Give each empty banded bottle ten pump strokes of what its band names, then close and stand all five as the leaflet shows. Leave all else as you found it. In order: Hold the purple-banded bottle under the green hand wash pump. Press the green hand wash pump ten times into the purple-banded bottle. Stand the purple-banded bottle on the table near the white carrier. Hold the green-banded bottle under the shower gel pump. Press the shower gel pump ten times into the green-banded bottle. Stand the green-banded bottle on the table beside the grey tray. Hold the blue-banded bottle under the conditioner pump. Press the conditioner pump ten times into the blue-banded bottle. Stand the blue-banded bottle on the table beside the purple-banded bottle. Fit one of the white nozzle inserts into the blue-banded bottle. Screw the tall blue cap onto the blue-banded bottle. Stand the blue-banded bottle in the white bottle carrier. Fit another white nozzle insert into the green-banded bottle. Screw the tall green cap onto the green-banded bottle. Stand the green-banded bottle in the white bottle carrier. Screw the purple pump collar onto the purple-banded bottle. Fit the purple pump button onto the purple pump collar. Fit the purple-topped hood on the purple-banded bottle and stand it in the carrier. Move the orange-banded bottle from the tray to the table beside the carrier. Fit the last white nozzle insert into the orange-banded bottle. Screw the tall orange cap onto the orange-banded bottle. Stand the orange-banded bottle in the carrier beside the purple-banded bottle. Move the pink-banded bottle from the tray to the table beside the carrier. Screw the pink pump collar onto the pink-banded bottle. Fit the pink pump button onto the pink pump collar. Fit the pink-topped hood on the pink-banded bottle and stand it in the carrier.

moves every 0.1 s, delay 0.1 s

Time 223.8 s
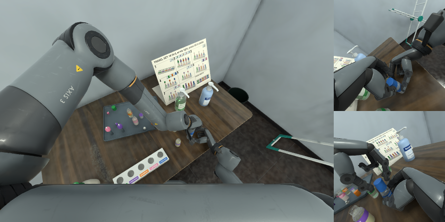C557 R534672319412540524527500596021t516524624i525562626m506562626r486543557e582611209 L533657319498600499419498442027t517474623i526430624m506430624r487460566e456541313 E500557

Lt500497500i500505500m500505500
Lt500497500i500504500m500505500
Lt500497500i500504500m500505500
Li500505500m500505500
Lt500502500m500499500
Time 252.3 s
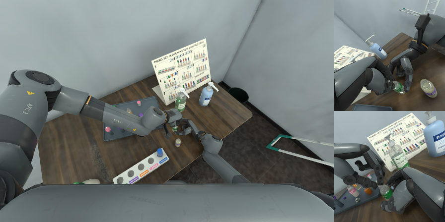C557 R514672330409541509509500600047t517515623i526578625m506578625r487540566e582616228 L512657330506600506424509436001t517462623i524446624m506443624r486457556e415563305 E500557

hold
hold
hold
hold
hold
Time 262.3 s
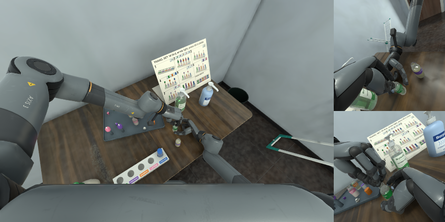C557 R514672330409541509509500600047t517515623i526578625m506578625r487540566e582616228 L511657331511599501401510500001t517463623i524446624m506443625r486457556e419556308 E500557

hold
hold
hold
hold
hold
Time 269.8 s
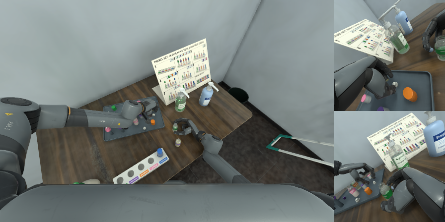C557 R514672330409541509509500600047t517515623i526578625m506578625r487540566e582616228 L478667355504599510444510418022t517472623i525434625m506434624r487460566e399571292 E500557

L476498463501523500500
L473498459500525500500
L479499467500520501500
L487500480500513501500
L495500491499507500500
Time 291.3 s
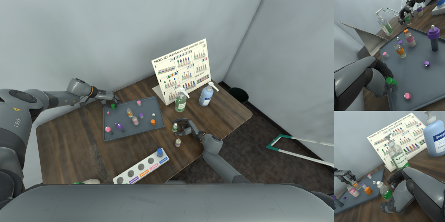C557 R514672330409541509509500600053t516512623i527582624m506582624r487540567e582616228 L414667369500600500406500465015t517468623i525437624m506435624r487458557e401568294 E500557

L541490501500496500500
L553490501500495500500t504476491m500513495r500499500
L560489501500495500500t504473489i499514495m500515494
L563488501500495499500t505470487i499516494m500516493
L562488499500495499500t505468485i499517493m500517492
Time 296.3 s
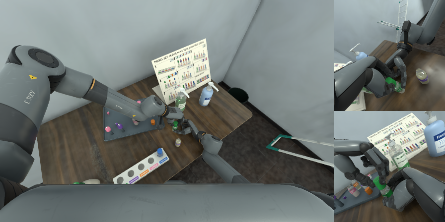C557 R513672330409541509510500600023t517526623i525566624m506565624r487540564e582616229 L512657331502600499403501477014t517467623i525438624m506436624r486457556e424551310 E500557

Rr500500497 L499502502500550500500
Rm500484493r500500497 L499502503499549500500
Rr500500497 L499501502499544501500
L500501502500536501500t504470487i499515495m500516493
Rr500501498 L500501502500523500500t501485495i499507498m500508497
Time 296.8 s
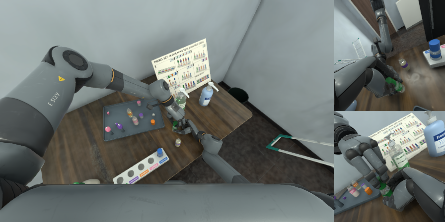C557 R513672330409541509510500600022t517527623i525565624m506564624r487540560e581616228 L511657331500600498422501562014t517467623i525438624m506436624r486457556e440554313 E500557

L500501501500510500500t499500500i500500499m500501500
Lt500501500i500499500m500499500
Rr500501499 Lt500501500i500499500m500498500
Lt500501500i500498500m500498500
Lt500503500i500497500m500497500
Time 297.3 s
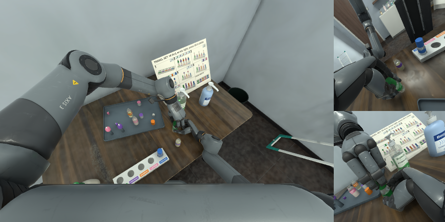C557 R513672330409541509510500600022t517527623i525565624m506564624r487541558e582616229 L511657332499600498436501577018t517470623i525436624m506434624r486457556e446556313 E500557

Lt500510500i501491500m500491500r500502504
Li501491500r500501505
Lt500506500i500496500m500496500r500500507
Lm500501500r500501506
L500500499500492500500r500501505
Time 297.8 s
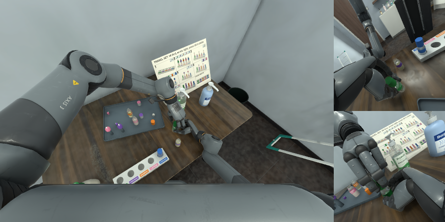C557 R513672330409541509509500600022t516527623i525565624m506564624r487542557e582616228 L511657332499600498436501577037t517479623i526427624m506425624r487458561e446556312 E500557

L500500499500480500500r500501503
L499500499500467500500
L499500498500455500500
L500500498500449500500
L501499498500448500500
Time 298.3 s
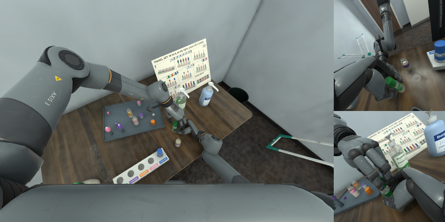C557 R513672330409541509509500600022t516527623i525565624m506564624r487542557e581616228 L511658331499600497408500539036t517480623i526428624m506427624r487460566e434552312 E500557

L502499498501449500500
L502500498501448500500
L502500498501448500500
L502500499501449500500
L502500500501449500500
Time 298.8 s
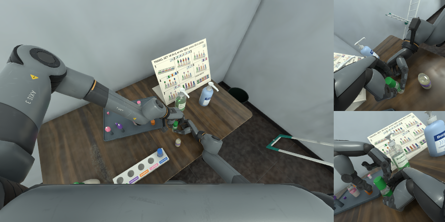C557 R513672330409541509509500600022t516527623i525565624m506564624r487542557e581616228 L512657330502600498417500444036t517480623i526428624m506427624r487460566e423551310 E500557

L502500500501448500500e516526500
L502501499501448501500
L503501500501449501500i500499500e529530499
L502500500501454501500m500499500
L502500500500463501500t500490499i500504500m500504500r500500499
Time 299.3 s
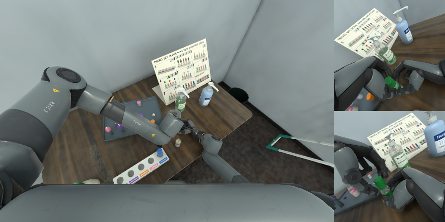C557 R513672330409541509509500600022t516527623i525565624m506564624r487542557e581616228 L513657331503600500501500400036t517480623i526428624m506427624r487460566e432566309 E500557

L501500500500476501500t500498500i500501500m500502500r500500501e518514497
Lt500496500i500504500m500504500r500500501
L501500500501498501500t500498501i500503501m500504501
hold
Lt500496500i500505500m500501500
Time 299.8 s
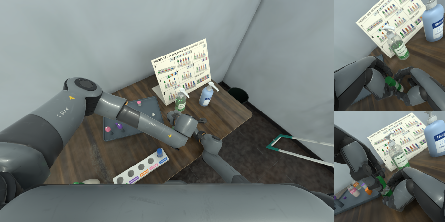C557 R513672330409541509509500600022t516527623i525565624m506564624r487542557e582616228 L513657331502600502538501407027t517474623i526431625m506431624r487460567e439572308 E500557

L500500500t500495500i499507500m500499500
Lt500495500i499506500
Lt500495500i500501500
Lt500498499i500504499m500502499
Lt501485495i499511497m500508497r500500498
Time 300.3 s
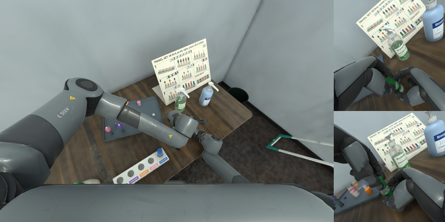C557 R513672330409541509509500600022t516527623i525565624m506564624r487542557e581616228 L513657331502600502538501407019t517469624i525436626m506431625r487460567e439572308 E500557

Lt503473489i499518494m500514495r500500497
Lt503471488i499518494m500514495r500500497
L500500500500508500500t503477491i499514495m500511496r500500497
L500500499499521500500r500500497
L498500499499534500500r500500497e479477505
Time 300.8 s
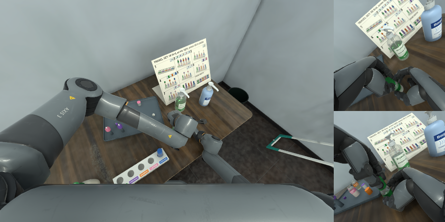C557 R513672330409541509509500600022t516527623i525565624m506564624r487542557e581616228 L513657331502600502533501406014t517466623i525439625m506434624r487460563e438572308 E500557

L497500499500544499500t503476490i499514495r500500497
L497500499500550499500t503473488i499516494m500513495r500500497e472470502
L497500499499552500500t504470486i499518493m500515494
L498500500499552500500t504469485i498519492m500516493r500499498
L498500501499552499500e486479499
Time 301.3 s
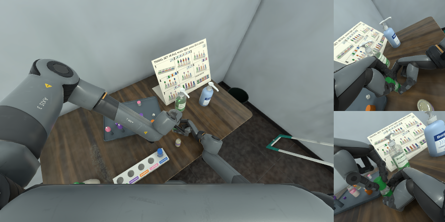C557 R513672330409541509510500600022t516527623i525565624m506564624r487542557e582616229 L513658330502600500453501412013t517466623i525439625m506434624r487460559e426558310 E500557

L497500502499553499500r500499499
L497500502499552500500
L497500503500551500500r500499499
L498500503499552499500
L499500504499552499500
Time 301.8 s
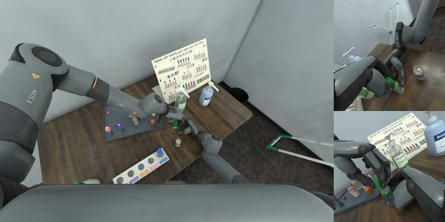C557 R513672330409541509510500600022t516527623i525565624m506564624r487542557e582616228 L511658330500600498400500491013t517466623i525439625m506434624r487458557e426550311 E500557

Rm500485494r500501499 L500500504499551500500
R500500499 L501500503500546500500
L501500503500537500500
L501499502500523501500
L501500501500510501500
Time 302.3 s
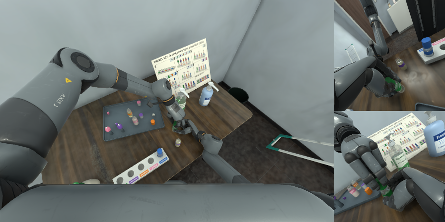C557 R513672330409541509510500600022t516527623i525566624m506565624r486543556e581616228 L511658331499600498430501571013t517465623i525439625m506434624r486458557e443555313 E500557

L500500501
hold
hold
Lt503481493i499511496m500510496
Lt500497499i500502499m500502499
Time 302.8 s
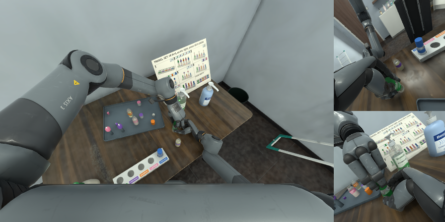C557 R513672330409541509510500600022t516527623i525566624m506565624r486543556e582616228 L511658331498600498436501577013t517466623i525439625m506434624r486458557e446556313 E500557

Lt500501500i500499500m500499500
Lt500501500i500499500m500499500
Lt500501500i500499500m500498500
Lt500502500i500499500m500498500
Lt500509500i501492500m500493500r500501503
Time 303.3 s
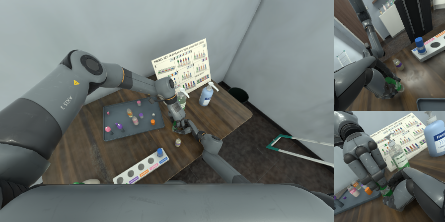C557 R513672330409541509509500600022t516527623i525566624m506565624r486543556e582616228 L511658331498600498436500577018t517468623i525436625m506431624r486458557e446555313 E500557

Lt500511500i501490499m500492500r500502506
Lt500508500i501491499m500495500r500502506
Li500497500m500501500r500501506
L500500499500495500500i500501500m500503500r500500504
L500500499500484500500m500503500r500500503
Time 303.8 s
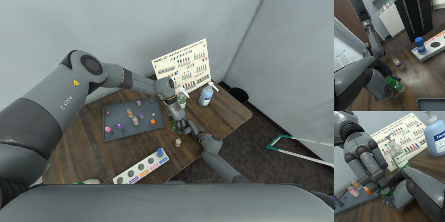C557 R513672330409541509509500600022t516527623i525565624m506565624r486543556e582616228 L511658332498600498436500577037t517478623i526425624m506424624r487460564e446555313 E500557

L500500499500471499500i500501500m500502500
L500500498500458499500
L500500498500451500500
L500499498500449500500
L501499498501449500500
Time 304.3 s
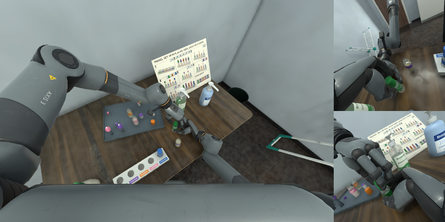C557 R513672330409541509509500600022t516527623i525565624m506565624r486543556e582616228 L511658331500600497403500526035t517479623i526427624m506427624r487460566e431552312 E500557

L502500498501448500500
L503500498501448500500
L503500499501448500500e498513498
L502500500501448500500e507517500
L502500500501448500500
